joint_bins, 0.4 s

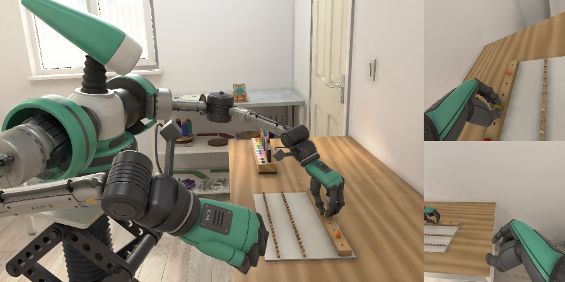R joints -32 87 51 98 118 -57 13, 513 -388 210, 1 60 -80, 100 -3 -1, 13, tips 15 27 124, 15 67 126, 6 44 74, -10 41 66, -21 39 60. L joints 91 34 -90 76 74 -44 14, 663 86 39, 4 -2 -100, -84 55 -5, 4, tips 15 -36 124, 25 -55 125, 7 -56 126, -10 -40 62, -21 -39 56. Torso joints 201. Base. Camera 603 -880 522, -24 93 -28, 97 24 -5

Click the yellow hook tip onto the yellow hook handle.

128 128 128 128 128 128 128 36 128 128 128 128 128 128 128 128 128 128 128 128 128 128 128 140 131 137 134 135 110 127 0 128 127 128 128 128 128 127 128 128 128 127 125 127 127 126 128 128 128 128
